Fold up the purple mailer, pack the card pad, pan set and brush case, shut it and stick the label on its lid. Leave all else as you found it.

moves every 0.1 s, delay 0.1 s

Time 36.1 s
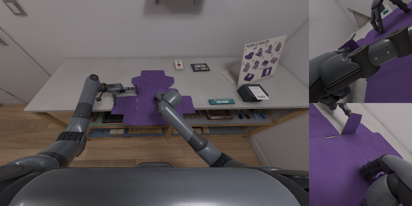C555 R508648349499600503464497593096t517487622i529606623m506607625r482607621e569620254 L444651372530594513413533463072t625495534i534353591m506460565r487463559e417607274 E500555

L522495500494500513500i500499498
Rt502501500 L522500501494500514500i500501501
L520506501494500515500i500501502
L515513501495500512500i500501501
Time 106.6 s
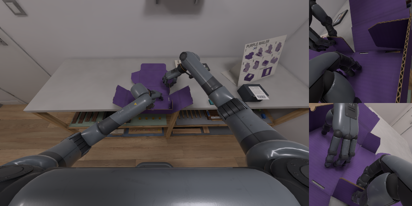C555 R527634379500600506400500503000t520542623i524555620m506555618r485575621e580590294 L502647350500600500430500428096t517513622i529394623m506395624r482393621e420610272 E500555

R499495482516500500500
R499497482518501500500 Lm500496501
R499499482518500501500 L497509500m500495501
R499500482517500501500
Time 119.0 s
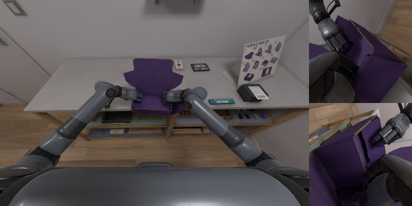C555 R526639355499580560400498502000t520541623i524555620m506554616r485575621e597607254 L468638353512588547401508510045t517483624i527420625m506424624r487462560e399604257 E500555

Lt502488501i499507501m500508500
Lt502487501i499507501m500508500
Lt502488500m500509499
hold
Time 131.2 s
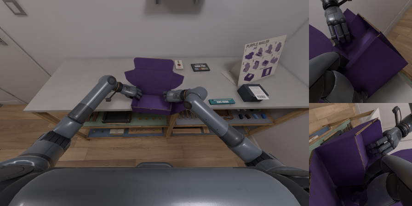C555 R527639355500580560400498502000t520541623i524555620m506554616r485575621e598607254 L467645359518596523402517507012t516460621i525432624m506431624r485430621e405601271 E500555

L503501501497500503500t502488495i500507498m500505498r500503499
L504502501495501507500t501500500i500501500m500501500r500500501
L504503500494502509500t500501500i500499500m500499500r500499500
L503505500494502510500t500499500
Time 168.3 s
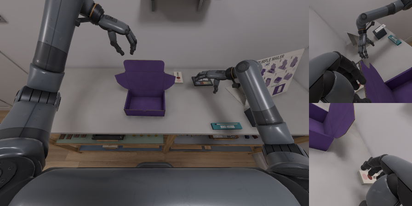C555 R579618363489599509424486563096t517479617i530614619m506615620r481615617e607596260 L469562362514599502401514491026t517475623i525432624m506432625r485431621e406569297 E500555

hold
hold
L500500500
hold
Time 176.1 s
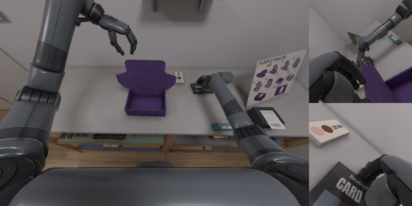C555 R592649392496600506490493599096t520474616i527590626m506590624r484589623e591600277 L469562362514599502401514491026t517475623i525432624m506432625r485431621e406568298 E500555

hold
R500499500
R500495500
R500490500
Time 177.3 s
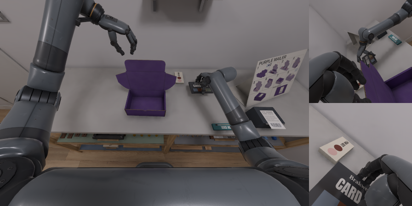C555 R580633378496600506494494600096t521473615i527589626m506588624r484587622e594605264 L469562362514599501401514491026t517475623i525432624m506432625r485431621e406568298 E500555

R461495461499503502500
R461495462499503501500
R461493464499503501500
R461492467500503501500
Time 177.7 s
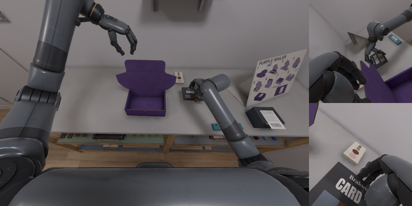C555 R563630361494600506499494600096t521473615i527589626m506588624r484587622e592611252 L469562362514599501401514491026t517475623i525432624m506432625r485431621e406568298 E500555

R461492471500503501500
R459491475500502501500
R459491480500502500500
R460491484
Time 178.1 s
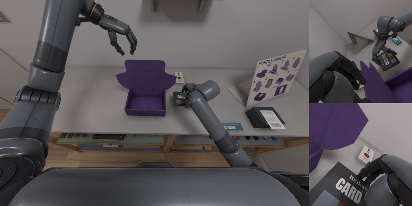C555 R546627348493600507504493600096t521473615i527589626m506588624r484587622e586616246 L469562362514599502401514491026t517475623i525432624m506432625r485431621e406568298 E500555

R459491488
R458492491500501500500
R455493495500501499500
R451493497
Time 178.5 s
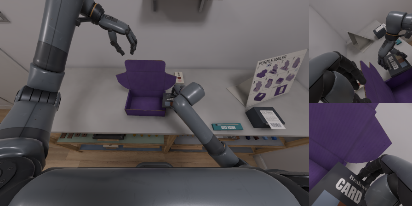C555 R528623343494600508506493600096t521473615i527589626m506588624r484587622e578618250 L469562362514599502401514491026t517475623i525432624m506432625r485431621e406568298 E500555

R448494499499499499500
R448495501e473496529
R449497504500499499500e481490535
R452499506500499499500e485486537
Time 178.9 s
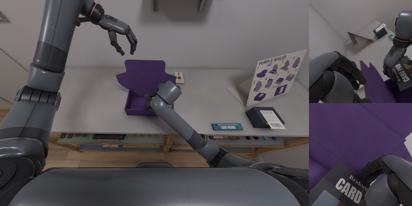C555 R506620342496600507505493600096t521473615i527589626m506588624r484587622e566618261 L469562362514599502401514491026t517475623i525432624m506432625r485431621e406568298 E500555

R458503510499499499500e489483537
R466507512e493482533
R481505509e497488519
hold
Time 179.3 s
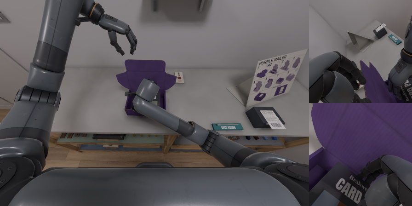C555 R487622347498600507504494600096t521473615i527589626m506588624r484587623e560610278 L469562362514599502401514491026t517475623i525432624m506432625r485431621e406568297 E500555

hold
hold
hold
R500500500
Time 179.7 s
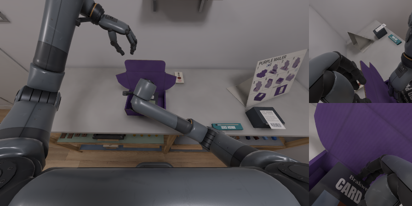C555 R486622347497600507504493600096t521473615i527589626m506588624r484587622e560610279 L469562362514599502401514491026t517475623i525432624m506432625r485431621e406568298 E500555

R500505503
R500512509
R500520511
R500525507
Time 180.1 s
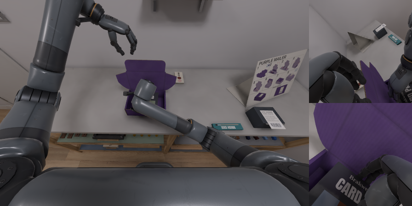C555 R486626350497600507504494600096t521473615i527589626m506588624r484587622e560610278 L469562362514599502401514491026t517475623i525432624m506432625r485431621e406568298 E500555

R500528502
R501528500
R501527500
R500527500e504502496
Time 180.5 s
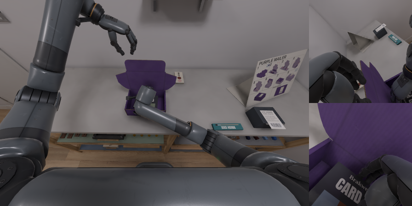C555 R486637351497600507504494600096t521473615i527589626m506588624r484587622e561612276 L469562362514599502401514491026t517475623i525432624m506432625r485431621e406568298 E500555

R499522500
R500516501
R500510500
hold
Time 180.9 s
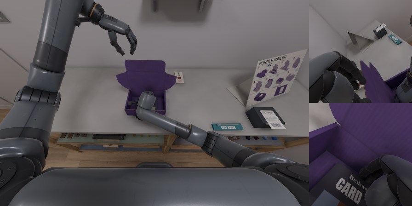C555 R486647351497600507504493600096t521473615i527589626m506588624r484587622e562613274 L469562362514599502401514491026t517475623i525432624m506432625r485431621e406568297 E500555

hold
hold
hold
Rt500501500i500504500m500508500r499508500
Ri500502500m500516499r499514499
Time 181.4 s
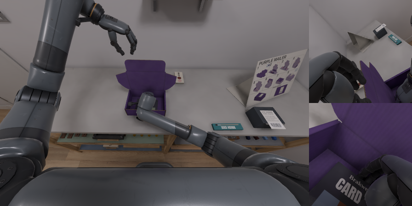C555 R486648351497600507504493600096t521473615i527589626m506588624r484587623e562613274 L469562362514599502401514491026t517475623i525432624m506432625r485431621e406568298 E500555

Rm500516499r499516498
Ri500498501m500516498r499515497
Ri499494502m500513498r500505500
Ri499493502m500507500r500498501
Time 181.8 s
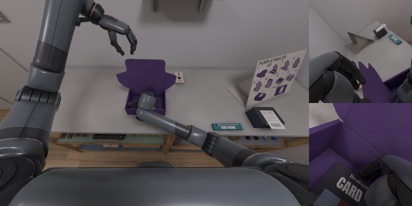C555 R486648351497600507504493600096t521475616i528594626m506608623r482606620e562613274 L469562362514599502401514491026t517475623i525432624m506432625r485431621e406568298 E500555

Ri499495501m500498501r501494502
hold
Rt500502501i501505499
Ri501509498
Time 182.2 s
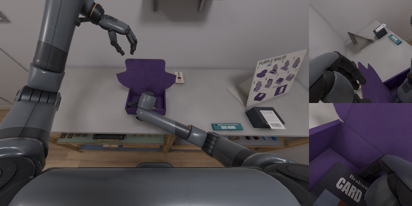C555 R486647351497600507504493600096t521475616i528594627m506606624r483600622e562613274 L469562362514599502401514491026t517475623i525432624m506432625r485431621e406568298 E500555

Ri501512496
Ri501505498
R500499500i500499500
R500493499i500499500
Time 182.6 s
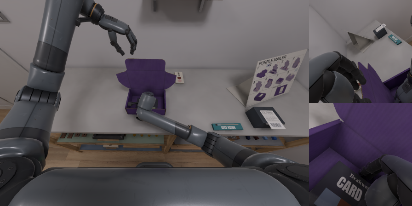C555 R486647351497600507504493600096t521476617i528599626m506606624r483600622e562613274 L469562362514599502401514491026t517475623i525432624m506432625r485431621e406568298 E500555

R500484499
R500474498i500504499
R500468498500499499500i501507498r500500499
R500464498
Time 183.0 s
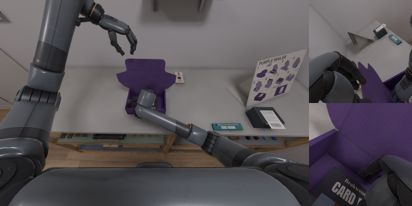C555 R486637350498600507504493600096t521478617i528600626m506606624r483600622e562612275 L469562362514599502401514491026t517475623i525432624m506432625r485431621e406568298 E500555

R499463497e497494510
R499465490500500500500e498495508
R500468485
R500481489i500502499
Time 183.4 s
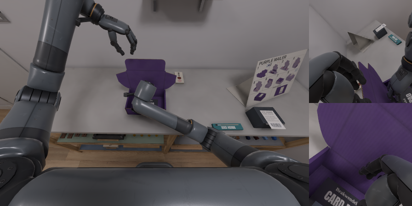C555 R486624347497600507503493600096t521478617i529602625m506606624r483600622e561610278 L469562362514599502401514491026t517475623i525432624m506432625r485431621e406568297 E500555

R500494496
R500500500i500503499
Ri501505498
hold
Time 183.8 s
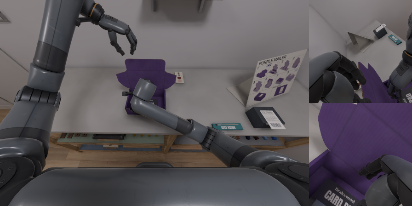C555 R486621346498600507503493600096t521477617i529603625m506606624r483600621e560610278 L469562362514599502401514491026t517475623i525432624m506432625r485431621e406568297 E500555

Rt500501500r500501500
Rt498504502r500502500
Rt497507504m500501501r500504500
Rt496508504m500501500r500505500
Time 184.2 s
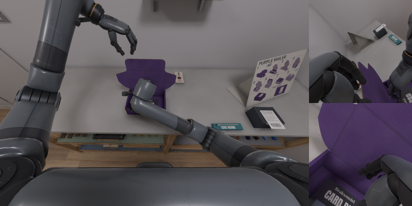C555 R486621346498600507503493600096t520480619i529602625m506606624r482602622e560610279 L469562362514599502401514491026t517475623i525432624m506432625r485431621e406568298 E500555

Rr500505499
hold
hold
Rr500501500
R504498499t500503501i500499500m500497500r500496500
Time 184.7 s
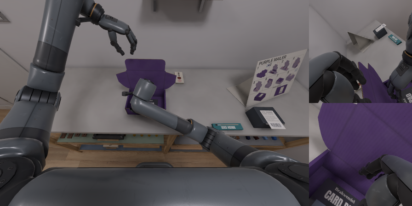C555 R486621346498600507503493600096t517486622i529602625m506607624r482607621e560610279 L469562362514599502401514491026t517475623i525432624m506432625r485431621e406568298 E500555

R521490497500497499500t500505502i500497500m500495500r501494500
R541483494500493499500i500497499m500494500
R553487492499491499500t500504501i500500499m500494500r500495500
R558496491499490498500t500503501i500502499m500499500
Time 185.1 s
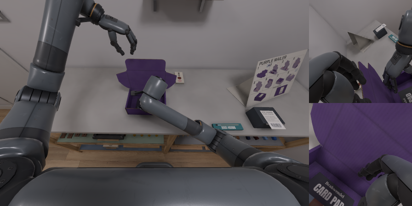C555 R498616344498600507497493600092t517491623i528597626m506602624r483601621e568611276 L469562362514599502401514491026t517475623i525432624m506432625r485431621e407569297 E500555

R559501491500490498500t500511503i500499501m500497501e552496470
R559502491500490498500t499501500i500500499m500498500
R558503491499490498500t499501500i500499500m500498500
R558503491500491498500t500511502i500493501m500495500
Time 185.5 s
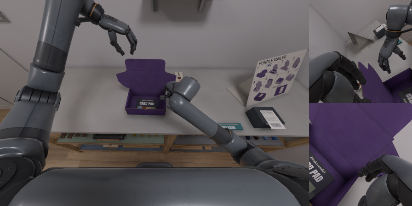C555 R524616340500600506481494598084t517497625i528597626m506598625r483598621e589609263 L469562362514599502401514491026t517475623i525432624m506432625r485431621e406568298 E500555

R559502491500491497500t500499500i500501500m500499500
R559501492500491497500t500509501i500495500m500497500
R559500492500490498500t500493498i500504499m500502500
R559500491500490498500t500498500i500501500m500501500
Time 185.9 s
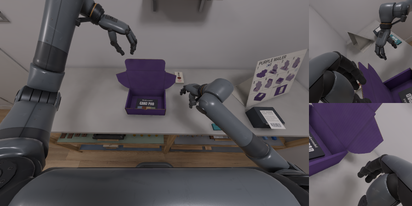C555 R553617336503600506465495593076t517502625i528594626m506596625r483598621e609600240 L469562362514599502401514491026t517475623i525432624m506432625r485431621e406569298 E500555

R559499491500491498500t500494498i500504499m500502500
R559498492500491498500
R559498492501490498500m500501500e508484472
R559498492501490497500e505487477
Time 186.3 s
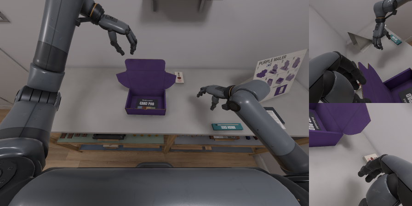C555 R579617332504600507451496587084t517497624i528597625m506597625r483598621e615591226 L469562362514599502401514491026t517475623i525432624m506432625r485431621e406569298 E500555

R558497492501491497500t500499500e504488483
R559497491500491498500e504490489
R559498491500490498500
R559498492501490497500
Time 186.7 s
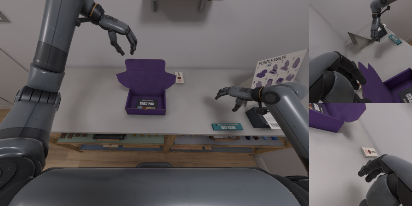C555 R602616329506599509440496580086t517496624i528598625m506598625r483598621e617587220 L469562362514599502401514491026t517475623i525432624m506432625r485431621e406568298 E500555

R559497492501490497500
R559497491500490498500
R558497491501490498500
R554498492501491498500
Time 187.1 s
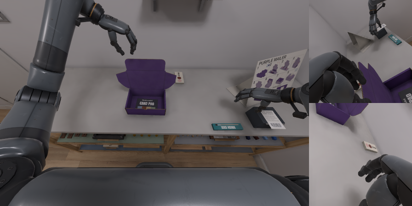C555 R627614325507599511429497570085t517496624i528598625m506598625r483598621e619584221 L469562362514599502401514491026t517475623i525432624m506432625r485431621e406568298 E500555

R533498496500495498500
R511499499
R500500499500500499500
hold
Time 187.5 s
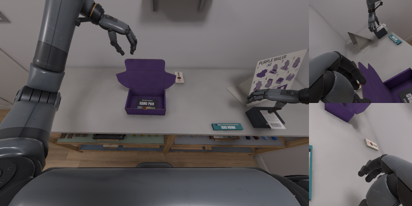C555 R639614323508599513424498565085t517496624i528598625m506598625r483598621e620582225 L469562362514599502401514491026t517475623i525432624m506432625r485431621e406568298 E500555

R499500500 B500500501
B500500507
B500500518
B500500532
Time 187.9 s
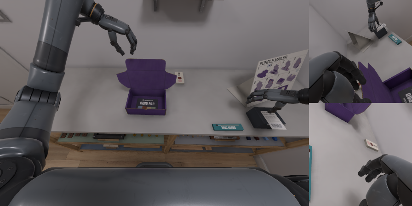C555 R639614323508599513424498565085t517496624i528598625m506598625r483598621e620582224 L469562362514599502401514491026t517475623i525432624m506432625r485431621e406568298 E500555

R498499501 L497500500 B500500545
B500500555
R498499501 B500500563
L499500499 B500500569
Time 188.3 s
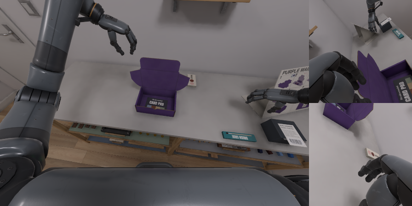C555 R639614323508599513424498565085t517496624i528598625m506598625r483598621e620582225 L469562362514599502401514491026t517475623i525432624m506432625r485431621e406568297 E500555

B500500574
R499500500 B500500577
B500500577
L499500500 B500500575
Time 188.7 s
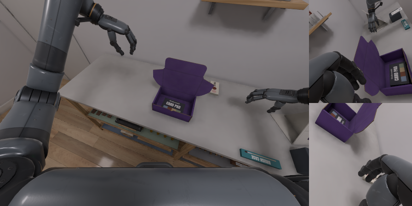C555 R638614324508599513424498565085t517496624i528598625m506598625r483598621e620582221 L469562362514599502401514491026t517475623i525432624m506432625r485431621e408569300 E500555

B500500571
B500500565
B500500557
R501500499 B500500547
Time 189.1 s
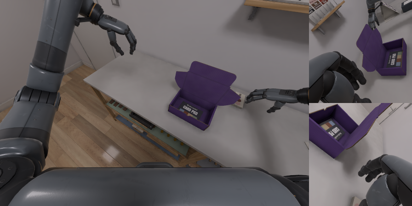C555 R638614324508599513424498565085t517496624i528598625m506598625r483598621e621582222 L469562362514599502401514491026t517475623i525432624m506432625r485431621e408569299 E500555

B500500535
L502500500 B500500522
R502500499 B500500510
R502500498 L503499500
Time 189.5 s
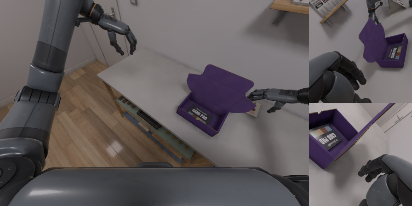C555 R639614324508599513424498565085t517496624i528598625m506598625r483598621e621582225 L469562362514599502401514491026t517475623i525432624m506432625r485431621e407569298 E500555

hold
hold
hold
hold
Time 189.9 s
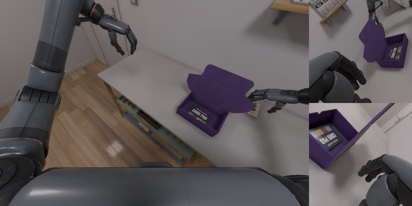C555 R639614323508599513424498565085t517496624i528598625m506598625r483598621e620582225 L469562362514599502401514491026t517475623i525432624m506432625r485431621e406568298 E500555

E495500
E474500
E442500
E410500
